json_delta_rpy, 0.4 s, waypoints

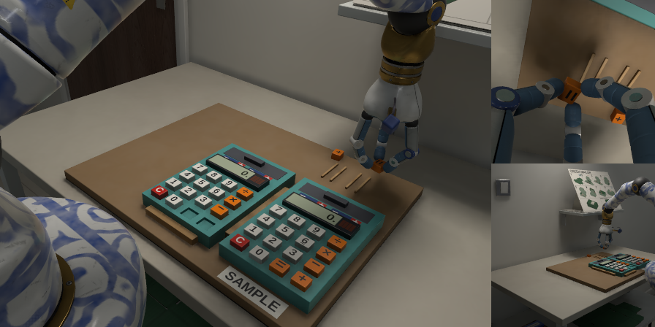R 632 -139 882, 4 0 -100, 17 99 0, 21, tips 0 -19 146, 15 9 147, -16 9 147. Base. Camera 17 -328 1252, 66 51 -55, 64 -77 5

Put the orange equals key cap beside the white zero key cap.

{"arm": {"position": {"x": -94.6, "y": 56.3, "z": 2.1}, "rotation": {"roll": 1.9, "pitch": -0.1, "yaw": -27.1}, "grip": 0.04, "thumb": {"thumb_x": 0.0, "thumb_y": 6.0, "thumb_z": -2.5}, "index": {"index_x": -6.6, "index_y": -3.8, "index_z": -3.0}, "middle": {"middle_x": 6.5, "middle_y": -4.0, "middle_z": -3.5}}, "base": {"forward": -0.1, "left": 0.1, "turn_left": 0.0}}
